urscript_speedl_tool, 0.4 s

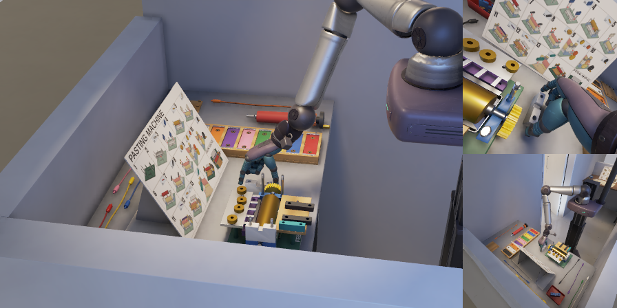R 47 1111 1565, -3 99 -12, -98 0 20, 61, tips 15 -5 125, 15 98 126, 6 43 74, -10 40 66, -21 39 59. Base. Camera 1156, -1 54 84, 100 3 0

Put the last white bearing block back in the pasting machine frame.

speedl(in_tool([0.000, 0.000, 0.000, 0.00, 0.00, 0.00]), a=5)
rq_move(125)
set_thumb([0.000, 0.027, 0.000])
set_index([0.000, -0.027, 0.000])
set_middle([0.000, 0.000, 0.000])
set_ring([0.000, 0.000, 0.000])
set_little([0.000, 0.000, 0.000])
set_base([0.000, 0.000, 0.000])
